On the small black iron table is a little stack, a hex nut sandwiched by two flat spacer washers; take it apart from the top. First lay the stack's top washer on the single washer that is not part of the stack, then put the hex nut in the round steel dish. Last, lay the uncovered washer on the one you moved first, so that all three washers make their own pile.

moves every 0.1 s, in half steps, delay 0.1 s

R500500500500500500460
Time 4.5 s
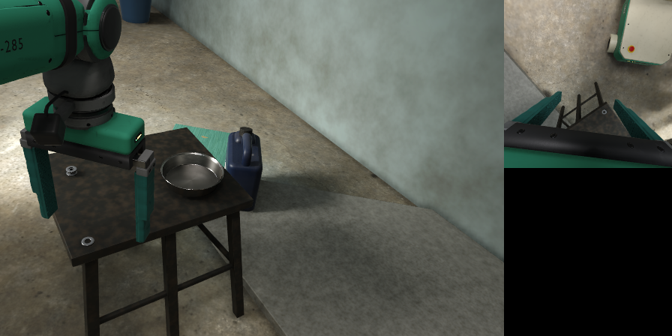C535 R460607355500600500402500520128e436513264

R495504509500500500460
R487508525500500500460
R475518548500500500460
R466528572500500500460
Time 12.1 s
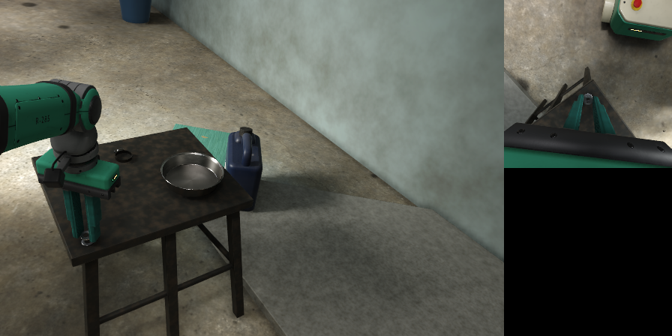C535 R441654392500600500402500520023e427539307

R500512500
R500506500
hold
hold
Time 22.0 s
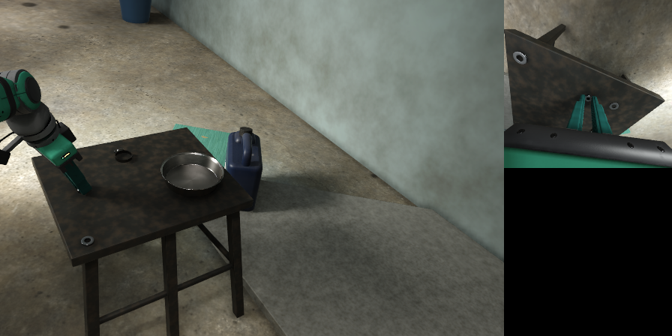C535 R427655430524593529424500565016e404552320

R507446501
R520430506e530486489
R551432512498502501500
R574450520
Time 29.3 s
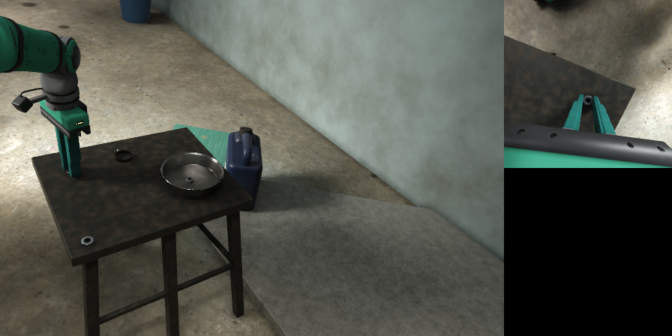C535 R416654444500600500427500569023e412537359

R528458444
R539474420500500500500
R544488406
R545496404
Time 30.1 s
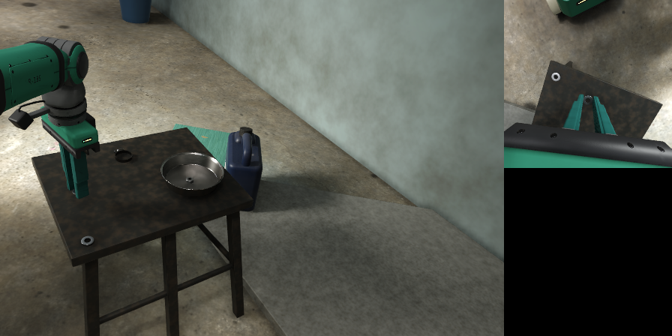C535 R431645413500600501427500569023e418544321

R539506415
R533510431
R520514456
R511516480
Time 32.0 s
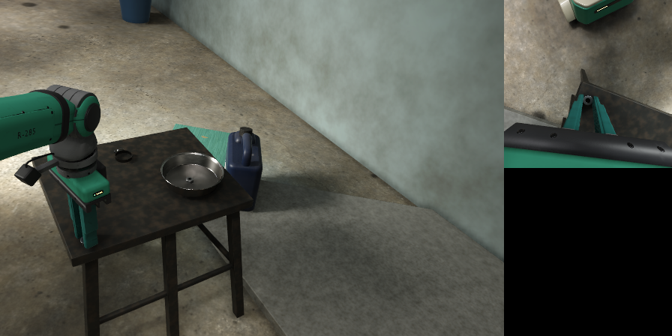C535 R441655392500600500427500569023e416546306

hold
hold
R500500500500500500511
hold
hold
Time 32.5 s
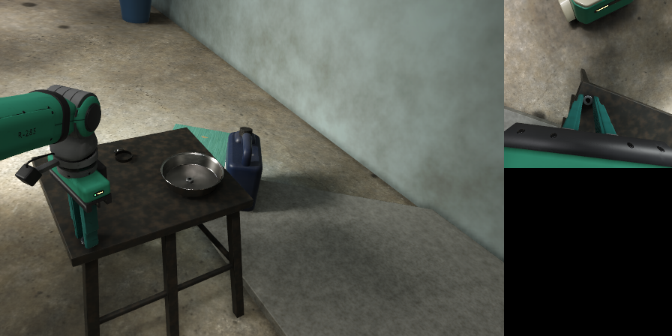C535 R441655392500600500427500569034e416546306

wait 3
R500486500
R500468500
R500440500
R500418500
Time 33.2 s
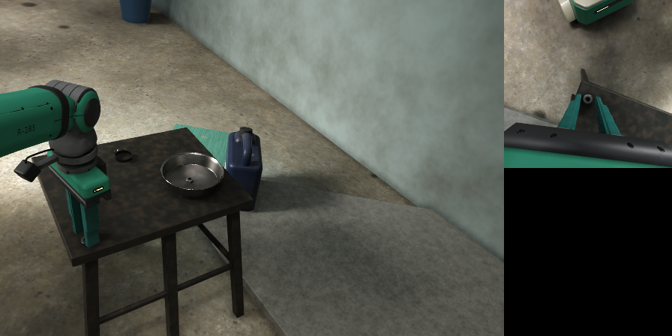C535 R441651392500600500427500569034e417545303

R500414500e524482474
R500422500
R500444500
R500464500
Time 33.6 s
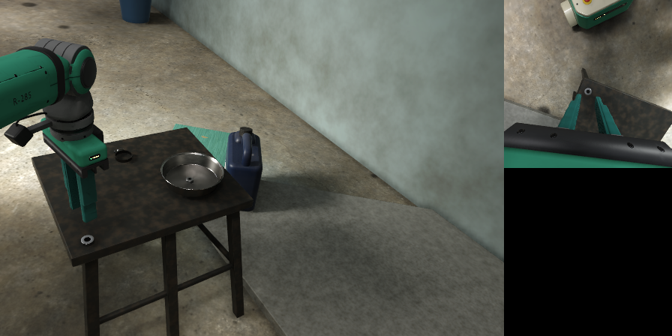C535 R441633392501600500427500569034e421542299

R500484500
hold
hold
hold
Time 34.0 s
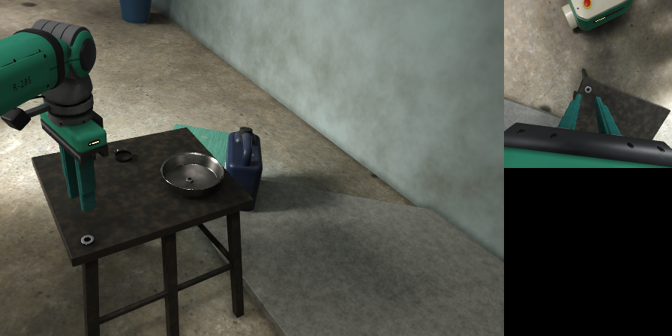C535 R441630392500600500427500569034e422541299

hold
hold
hold
hold
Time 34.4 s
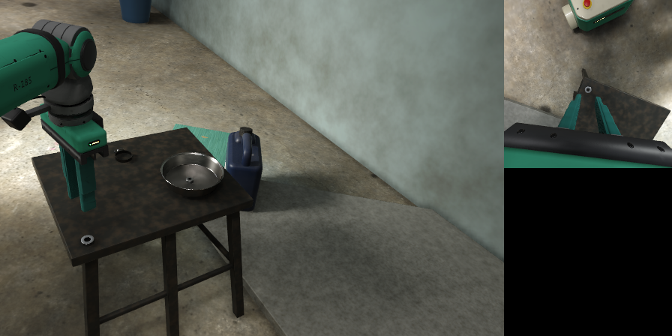C535 R441630392500600500427500569034e422541299

hold
hold
hold
hold
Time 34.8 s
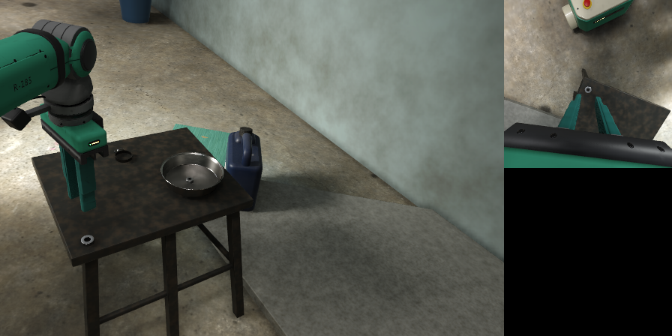C535 R441630392500600500427500569034e422541299

done
